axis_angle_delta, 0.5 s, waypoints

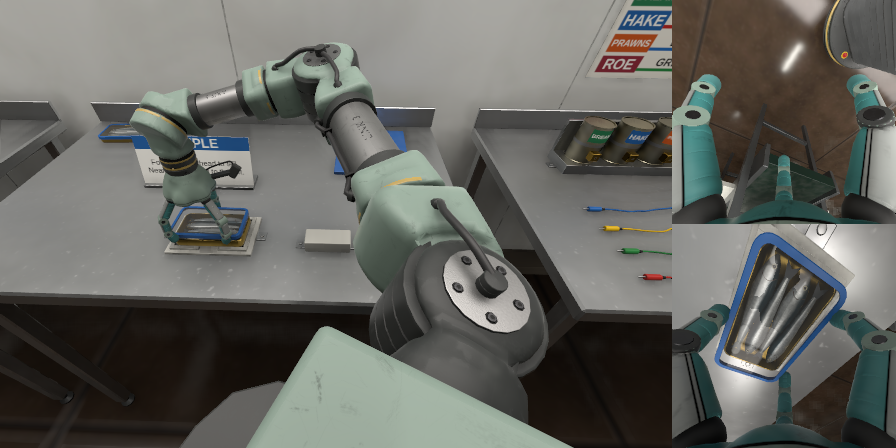R 537 -365 51, 0 1 -100, -43 90 1, 116, tips 0 -72 146, 53 33 146, -55 33 147. L 164 587 232, 0 0 -100, 0 -100 0, 142, tips 0 82 147, 71 -41 147, -71 -41 147. Base. Head -62 44. Camera 64 -72 522, 34 -64 -69, -88 -47 0

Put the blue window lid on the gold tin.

right position: -0.2 -0.1 -0.5; rotation: 0.22 0.80 0.56 0.9; gripper: 10.1; thumb: 0.0 0.6 0.1; index: -0.3 -0.3 0.1; middle: 0.2 -0.3 0.1
left position: 0.0 0.0 0.0; rotation: 0.99 0.08 0.08 0.1
base: 0.0 0.0 0.0
head: 0.1 0.0
